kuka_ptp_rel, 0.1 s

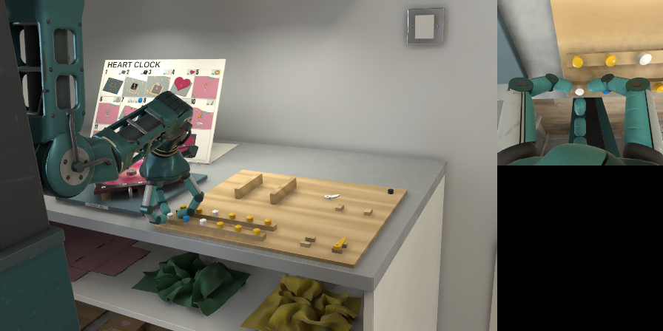R joints -4 -17 117 34 -78 121, 306 77 876, -1 0 -100, -46 -89 0, 28, tips 0 -23 136, 19 11 136, -19 11 136. Torso joints 800. Base. Camera -411 -641 1314, 77 55 -32, 56 -82 -7

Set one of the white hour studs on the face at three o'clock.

GRIP(26.1)
SET_thumb({thumb_x 0.0, thumb_y 2.5, thumb_z 0.1})
SET_index({index_x -2.2, index_y -0.8, index_z 0.0})
SET_middle({middle_x 1.2, middle_y -0.5, middle_z 0.0})
